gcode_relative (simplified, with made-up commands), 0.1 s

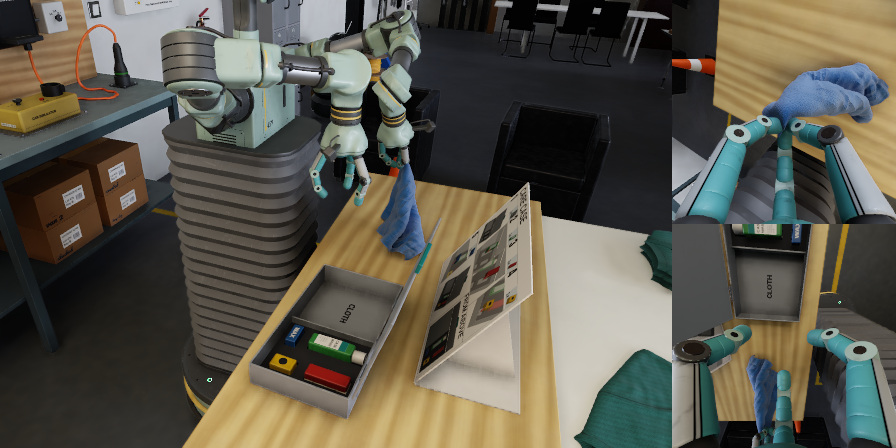R 396 -312 286, 0 0 -100, -86 50 0, 67, tips 0 -49 147, 33 19 147, -33 19 147. L 446 49 214, 8 40 -91, 73 -65 -22, 1, tips 0 9 147, 7 -4 145, -8 -3 147. Base. Camera 650 -1175 737, -25 82 -51, 95 31 4

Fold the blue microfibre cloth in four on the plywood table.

T1 G91 G1 X0.0 Y0.0 Z0.0 A0.0 B0.0 C0.0 S47.4
T1 M100 (thumb) 0.0 4.5 0.0
T2 G91 G1 X4.2 Y11.7 Z14.3 A3.2 B-5.0 C5.5 S40.2
